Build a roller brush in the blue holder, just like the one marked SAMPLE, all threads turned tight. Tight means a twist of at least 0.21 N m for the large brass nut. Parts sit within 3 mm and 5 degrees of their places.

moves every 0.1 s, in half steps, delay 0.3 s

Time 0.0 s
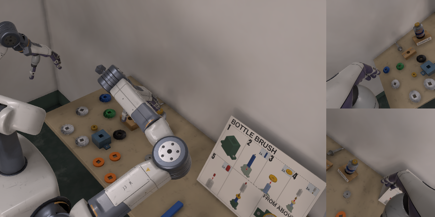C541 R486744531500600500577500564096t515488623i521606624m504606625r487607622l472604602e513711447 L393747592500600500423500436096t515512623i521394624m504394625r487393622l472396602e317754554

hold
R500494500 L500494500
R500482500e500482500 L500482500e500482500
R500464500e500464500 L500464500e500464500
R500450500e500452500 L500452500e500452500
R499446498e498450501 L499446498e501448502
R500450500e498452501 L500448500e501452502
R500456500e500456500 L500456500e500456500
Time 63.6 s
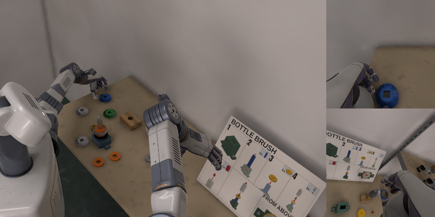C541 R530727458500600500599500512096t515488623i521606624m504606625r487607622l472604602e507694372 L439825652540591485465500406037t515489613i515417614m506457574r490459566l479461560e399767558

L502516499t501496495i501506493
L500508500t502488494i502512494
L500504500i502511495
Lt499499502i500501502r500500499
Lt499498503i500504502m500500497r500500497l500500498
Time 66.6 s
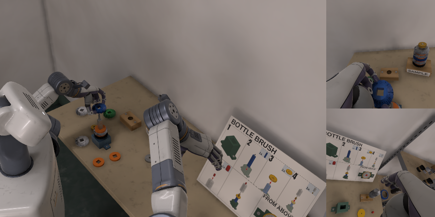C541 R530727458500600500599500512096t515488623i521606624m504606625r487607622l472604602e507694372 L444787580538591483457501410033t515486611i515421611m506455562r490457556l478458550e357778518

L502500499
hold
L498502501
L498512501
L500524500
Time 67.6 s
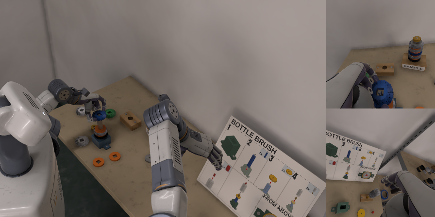C541 R530727458500600500599500512096t515488623i521606624m504606625r487607622l472604602e507694372 L444794577538591481456500410033t515486611i515421611m506455562r490457556l478458550e357781513

L500548500
L500548500
L500540500
L500526500
L499514498t500495499i500505499
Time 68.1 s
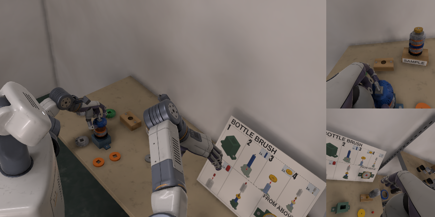C541 R530727458500600500599500512096t515488623i521606624m504606625r487607622l472604602e507694372 L444803577538591481456500410033t516486611i515421611m506455562r490457556l478458550e358783510

Lt500498500i500502500
Lt500501502i500499502
Lt500502504i500497505
hold
hold
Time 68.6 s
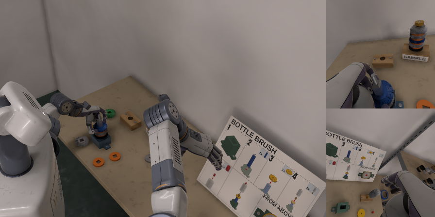C541 R530727458500600500599500512096t515488623i521606624m504606625r487607622l472604602e507694372 L444808577538591481456500410034t516487611i515420612m506455562r490457556l478458550e358784507

Lt500502502m500501504r500502502l500501501
L500496500t499502501i500499500m500501506r500502506l501502505
L496482502r500501505l500502504
L494464505t499498496i500503493m500501509r500501508l501502508
L495440502499502498500t500497498i500501500
L499418498t500495498i500504500m500500503r500500503l501500502
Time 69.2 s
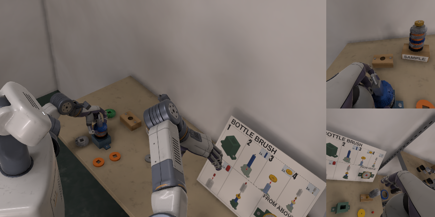C541 R530727458500600500599500512096t515488623i521606624m504606625r487607622l472604602e507694372 L444807577538591481456500410038t516490616i515417616m506456567r490459559l478460553e358784508

L499400492498504496500t500498497i500500499m500500501r500500501l500500501
L498404481496508495500t500499500i501504497
L493458455495508494500t500497500i501505497m500500497r500499498l500500498
L489524431495508494500t500501499i500498500m500500501r500500501l500500501e478510431
L487570422497508493500t500499499i500499500m500499500r500500501l501500500
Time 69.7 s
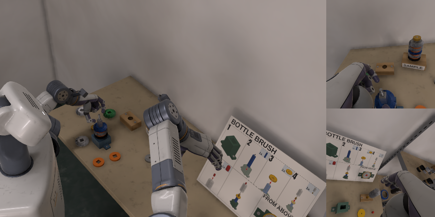C541 R530727458500600500599500512096t515488623i521606624m504606625r487607622l472604602e507694372 L443791577539590481454500411032t515485613i515421614m506456573r490460565l479461559e356779514

L490586428498508495500t501501496i500497498m500500502l500500502
L494596437496508495500t500501500i500501499l501500500
L497598444495508494500t500497500i500504499m500500498r500500498l500499498
L500598456495508494500t500501500i499500500m500500501r499500500l501500500
L504592465498506495500t500498499i500502499m500500499r500500499l500500499
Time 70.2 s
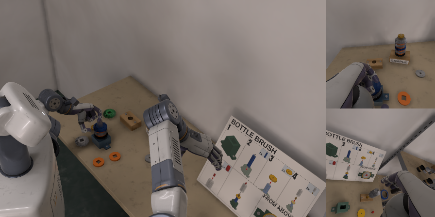C541 R530727458500600500599500512096t515488623i521606624m504606625r487607622l472604602e507694372 L441798559542587474447500415031t516485610i516421611m506456574r490460566l479461560e352782492

L505576478498504496500t500496499i500503499m500500497r500500497l500500498e506504473
L507558486t500495499i501505499m500500497l501500497e492492497
L503532497500502500500m500500497r500500497
Lt500505499i499495500m500500504r500500502l500500502
Li499494500m500500504r500499503l500500502
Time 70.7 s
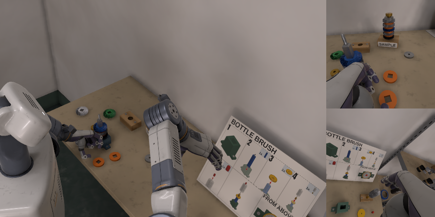C541 R530727458500600500599500512096t515488623i521606624m504606625r487607622l472604602e507694372 L441820550545584469443500418028t515483610i516424610m506456572r490460564l479461558e355785481

Lt500505499r500499503
L502500499r500500502l500500502
L508510494
L515520489
L513528490
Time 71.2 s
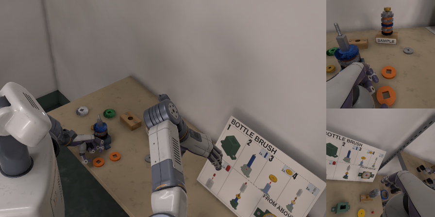C541 R530727458500600500599500512096t515488623i521606624m504606625r487607622l472604602e507694372 L442824549545584469442500418031t515485609i516421609m506456574r490459565l479461558e353784482

L510528493
L505524498
L504516498t501496498i501505498
Lt502488498i502511498e497498503
L501506497498500501500e491492509
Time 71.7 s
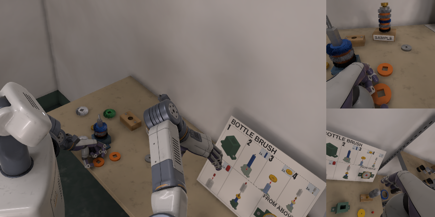C541 R530727458500600500599500512096t515488623i521606624m504606625r487607622l472604602e507694372 L445829547544584469442500418032t515485608i515421609m506456574r490460566l479461560e356786480

Lt500498499i500501499
Lt499498499i500503499m500500498r500500499l500500499
Lt499495499i500506498m500500497r500500497l501500497
Lt500494499i501507498m500500497
L500500500m500500497r500500497l501499497
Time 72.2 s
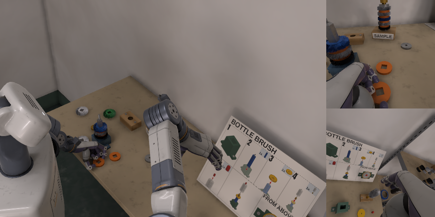C541 R530727458500600500599500512096t515488623i521606624m504606625r487607622l472604602e507694372 L445831547545584469442500418027t517482607i517425608m506456574r490460566l479461560e355785481

L500488500t500493499m500500497r500500497l501500497
L498472501m500500497
L499450503500504500500m500500497r500500497l500500498
L501430506500506500500
L500410515500508500500m500500497r500499497l500500498
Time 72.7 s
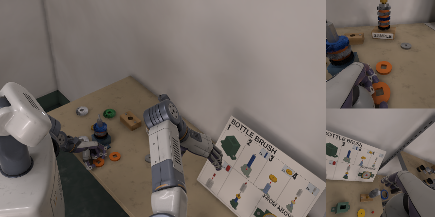C541 R530727458500600500599500512096t515488623i521606624m504606625r487607622l472604602e507694372 L445830547544584468442500418026t516482607i517425607m506456570r490460562l479460556e355785481

L499400527500510500500
L500398539500512500500m500500497l500499498
L501406552499512498500r499499498e502488582
L503416565499512498500e522502584
L500426574500512500500m500499499r499499499l500499499e523494591
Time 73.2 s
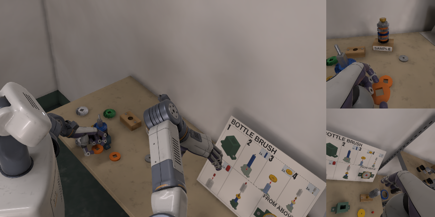C541 R530727458500600500599500512096t515488623i521606624m504606625r487607622l472604602e507694372 L445811550542584466438500422026t516482607i517425607m506456566r491459558l479461553e350780491

L499444581500512500500
L500464579500510500500t501493498m500499499r500498499
L500488564500506500500
L500504544500504500500
L500508520
